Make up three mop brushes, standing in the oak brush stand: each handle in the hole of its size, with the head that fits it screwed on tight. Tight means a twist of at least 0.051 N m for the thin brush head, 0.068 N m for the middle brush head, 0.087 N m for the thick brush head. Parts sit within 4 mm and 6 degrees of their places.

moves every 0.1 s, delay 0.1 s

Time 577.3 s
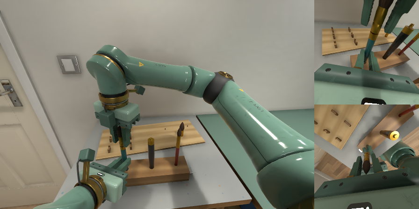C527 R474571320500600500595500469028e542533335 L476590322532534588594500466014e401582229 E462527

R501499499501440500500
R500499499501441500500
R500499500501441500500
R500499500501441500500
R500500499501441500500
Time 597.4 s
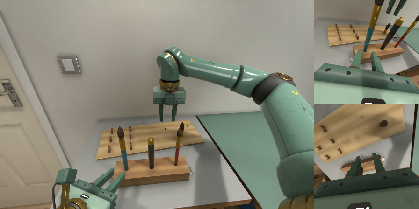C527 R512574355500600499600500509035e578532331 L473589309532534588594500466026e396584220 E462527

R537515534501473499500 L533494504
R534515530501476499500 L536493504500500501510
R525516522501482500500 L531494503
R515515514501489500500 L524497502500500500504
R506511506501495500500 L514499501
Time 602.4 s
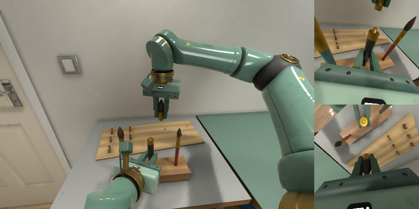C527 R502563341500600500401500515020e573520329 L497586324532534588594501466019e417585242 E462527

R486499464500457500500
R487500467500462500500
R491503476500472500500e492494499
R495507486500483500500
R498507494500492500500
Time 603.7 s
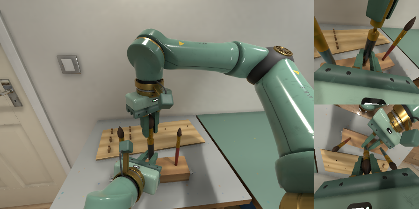C527 R495564322500600500421500439020e567516329 L497586324532534588594501466019e417584242 E462527

hold
R500500499
R501502499
R501503499
R501504499
R501504499
R500503500
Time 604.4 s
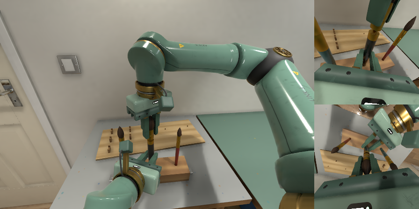C527 R495566322500600500421500439020e567517329 L497586324532534588594501466019e417584242 E462527

hold
hold
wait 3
R501501499499525501500
R501501499499550501500
R500501499499559501500
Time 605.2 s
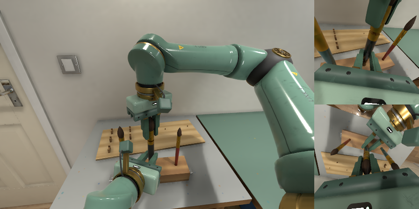C527 R495566322500600500413500451020e567518329 L497586324532535588594501466019e417584242 E462527

R500501499499560501500
R500501499499560501500
R500501499499560502500
R500501499499560502500
R500501500499560502500
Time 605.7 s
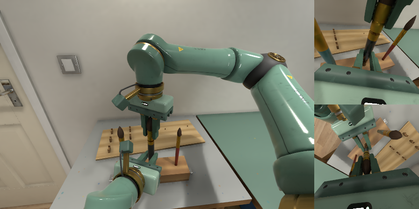C527 R495566322501600500417501556020e566520331 L497586324532535588594501466019e417584242 E462527

R500501500499560502500
R500501500500560501500e500503501
R500501499500560501500
R500501499500560501500 L500499499
R500501500499560501500
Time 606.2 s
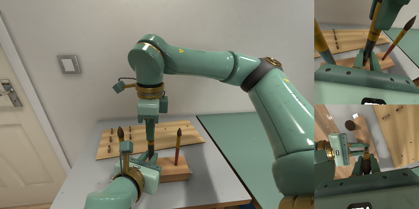C527 R495566322500600500515500599020e566523332 L497586324532535588594501465019e417584242 E462527

R500500500499560501500
R500500500499560501500
R500500499499560501500
R500500499499560501500
R500500499499560501500
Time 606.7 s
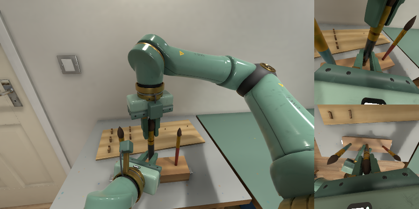C527 R495566322500600500596500529020e565527333 L497586324532535588594501466019e417584242 E462527

R500500499499559501500
R500500500499559502500
R500500500500559502500
R500500500500560501500
R499500500500560501500
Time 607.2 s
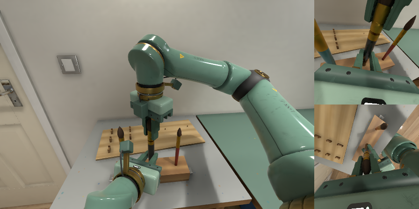C527 R495566322501600500568499426020e564531334 L497586324532535588594501466019e417584242 E462527

R499500500500555502514
R500500500500534502512
R500500500500512501500
hold
R500500499500496500500
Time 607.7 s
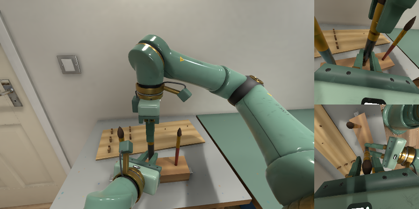C527 R495567322500600500498500400032e562535335 L497586324532534588594501466019e417585242 E462527

R501500499501475500500
R501499499501452500500
R500499499501442499500
R500499499501441499500
R500499499501441499500
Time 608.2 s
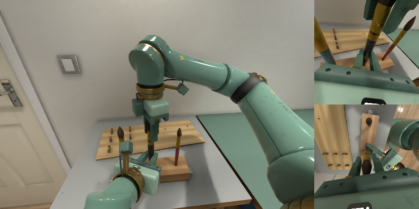C527 R495567322500600500554500416032e563532335 L497586324532534588594501466019e417585242 E462527

R500499499501441500500
R500499499501440500500
R500499500501440499500
R500500500501441499500
R500499499501441500500
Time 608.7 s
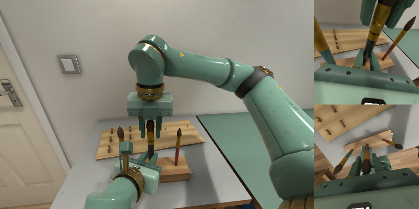C527 R495567322500600500599500513032e565528333 L497586324532534588594501466019e417585242 E462527

R501499499501441500500
R501499499501441499500
R500499500501441499500
R500500500501440500500
R500500499501441500500e503493497
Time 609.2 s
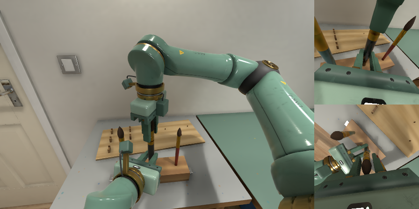C527 R495567322500600500531500595032e566524332 L497586324532534588594501466019e417585242 E462527

R500499499501441499500
R500499500501441499500
R500499500501440500500
R501499499501441500500
R501499499501441499500
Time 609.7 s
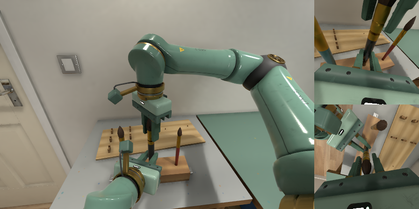C527 R495566322500600500428500569032e567521331 L498585323532534588594501466019e417584242 E462527

R500500499501441499500
R500500499501440499500
R500499500501441499500
R500499499501445499500e501492497
R500500499500465499500
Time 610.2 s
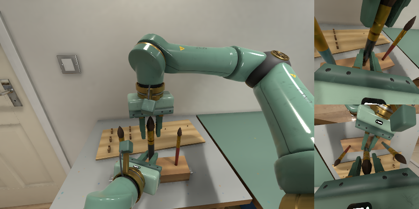C527 R495566322500600500406500465032e567519330 L498586323532534588594501466019e417584242 E462527

R500499499500488500500
hold
hold
R501499500500500500482
hold
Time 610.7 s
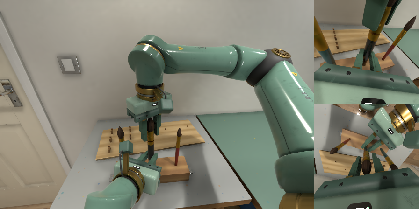C527 R495567322500600500421500439032e567518329 L497586324532534588594501466019e417585242 E462527

hold
hold
R500500499500504500500
R500500499500525500500
R500500499500547501504
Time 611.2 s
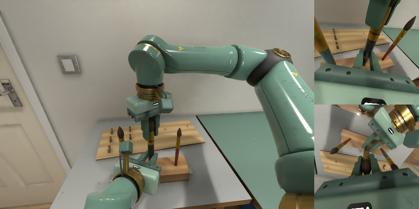C527 R495567322500600500420500440021e567518329 L497586324532534588594501466019e417585242 E462527

R500500499499557501500
R500500499499559501500
R500500499499560501500
R500500499499560502500
R500500500499560502500
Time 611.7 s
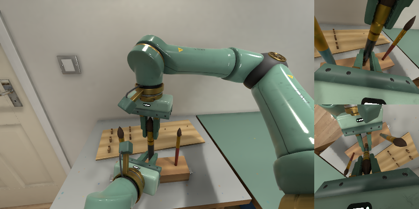C527 R495567322501600500407501537021e566520330 L497586324532534588594501466019e417585242 E462527

R500500500500559501500
R500500500500559501500
R500500499500559501500
R500500499500560501500e500503501
R500500499499560501500
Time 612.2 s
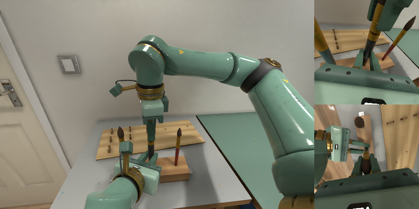C527 R495567322500600500493500600021e566524332 L497586324532534588594501466019e417585242 E462527

R500500500499559501500
R500500500499559501500
R500500499499560501500
R500500499499559501500
R500500499499559501500
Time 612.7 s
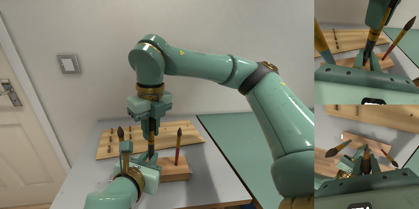C527 R495566322500600500587500549021e566526332 L498586323532535588594501466019e417584242 E462527

R500500499499559501500
R500500499499559501500
R500500499499560501500
R500500500499559501500
R500500500499559501500
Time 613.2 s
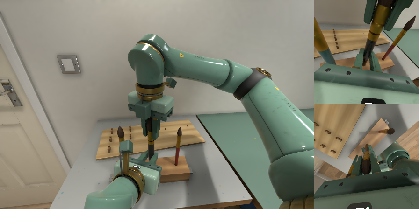C527 R495566322501600500582500443021e564530334 L498586323532534588594501466019e417584242 E462527

R500500500499560501500
R500500499500555501514
R500500499500534501511
R500500499500512501500
hold
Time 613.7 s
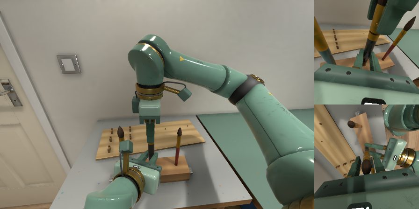C527 R495566322500600500500500400035e563534335 L498585323532534588594501466019e417584242 E462527

R500499500500496500500
R500499500500475499500
R500499499501452499500
R500499499501442500500
R501499499501441500500
